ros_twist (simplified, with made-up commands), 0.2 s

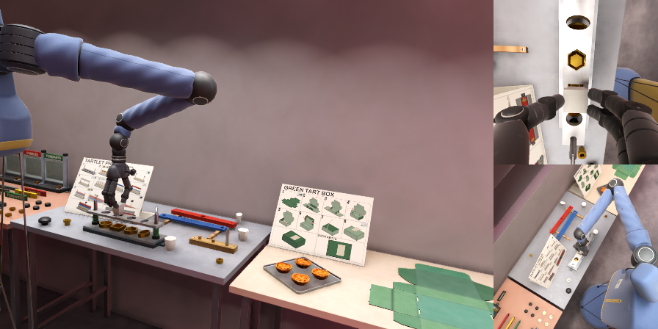R 465 -325 951, -1 0 -100, -98 18 0, 37, tips 0 -30 176, 15 29 178, -15 29 178. Base. Camera -900 -1172 1419, 96 20 -17, 22 -97 7

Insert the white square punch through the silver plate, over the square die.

twist: {linear: {x: -0.003, y: 0.002, z: -0.026}, angular: {x: 0.00, y: 0.00, z: 0.00}}
gripper: {position: 0.022}
thumb: {thumb_x: 0.000, thumb_y: 0.000, thumb_z: 0.000}
index: {index_x: 0.000, index_y: 0.000, index_z: 0.000}
middle: {middle_x: 0.000, middle_y: 0.000, middle_z: 0.000}
cmd_vel: {linear: {x: 0.000, y: 0.000}, angular: {z: 0.00}}
